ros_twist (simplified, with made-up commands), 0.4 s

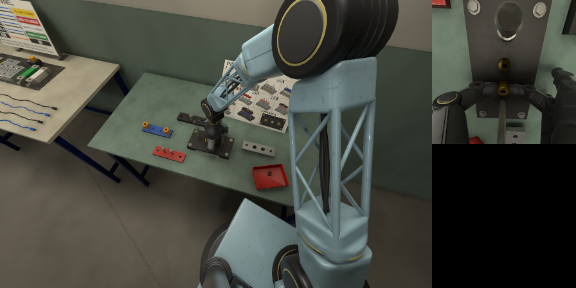R 397 497 37, -1 0 -100, 97 25 -1, 14, tips 0 -21 157, 30 98 175, 0 16 159, -30 95 176. Camera -3 239 821, 43 27 -86, 53 -85 0

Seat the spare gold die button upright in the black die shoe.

twist: {linear: {x: 0.000, y: 0.000, z: -0.002}, angular: {x: 0.00, y: 0.00, z: 0.00}}
gripper: {position: 0.000}
thumb: {thumb_x: 0.000, thumb_y: 0.000, thumb_z: 0.000}
index: {index_x: 0.000, index_y: -0.002, index_z: 0.000}
middle: {middle_x: 0.000, middle_y: 0.000, middle_z: 0.000}
ring: {ring_x: 0.000, ring_y: 0.000, ring_z: 0.000}
